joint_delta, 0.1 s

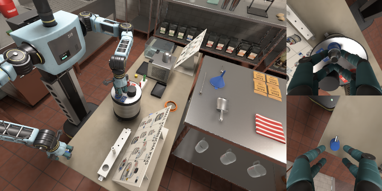R joints 65 92 -98 113 77 -59 -4, 334 -430 839, 0 0 -100, 88 48 0, 42, tips 19 -29 131, 19 29 131, -19 29 131, -19 -29 131. L joints 89 11 -88 84 -91 92 -144, 463 -21 1016, 0 0 -100, -80 60 0, 21, tips 19 19 130, 19 -18 131, -19 -5 126, -19 5 126. Torso joints 745. Base. Camera 780 -489 1682, -22 59 -78, 90 42 7

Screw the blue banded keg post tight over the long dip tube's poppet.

R500500500500500500500501t500500500i500500500m500500500r500500500 L501496500494501501445485t499473487i501541474m500525483r500476482 B500500500
